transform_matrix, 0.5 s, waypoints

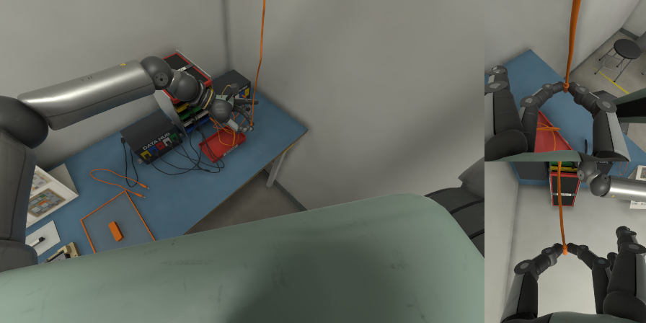R 521 -87 669, 56 46 -69, -64 77 -1, 3, tips 0 -12 144, 23 82 144, 0 9 146, -23 78 145. L 503 -112 198, -25 -78 -57, -95 30 1, 3, tips 0 12 144, 23 -90 139, 0 -8 146, -23 -91 138. Base. Camera 119 -13 659, 47 -9 -88, -19 -98 0
right matrix: -0.525 -0.638 0.563 0.521 -0.447 0.770 0.456 -0.087 -0.725 -0.012 -0.689 0.669; gripper: 0.003; thumb: 0.000 -0.012 0.144; index: 0.023 0.082 0.144; middle: 0.000 0.009 0.146; ring: -0.023 0.078 0.145
left matrix: -0.169 -0.953 -0.251 0.503 -0.549 0.302 -0.779 -0.112 0.819 0.006 -0.574 0.198; gripper: 0.003; thumb: 0.000 0.012 0.144; index: 0.023 -0.090 0.139; middle: 0.000 -0.008 0.146; ring: -0.023 -0.091 0.138
base: 0.000 0.000 0.000

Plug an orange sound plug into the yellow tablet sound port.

right matrix: -0.525 -0.638 0.563 0.535 -0.447 0.770 0.456 -0.104 -0.724 -0.012 -0.689 0.635; gripper: 0.000; thumb: 0.000 0.002 0.138; middle: 0.000 -0.013 0.134
left matrix: -0.187 -0.953 -0.237 0.501 -0.602 0.302 -0.740 -0.101 0.776 0.004 -0.630 0.216; gripper: 0.000; thumb: 0.000 -0.002 0.138; index: 0.023 -0.082 0.144; middle: 0.000 0.013 0.135; ring: -0.023 -0.080 0.144
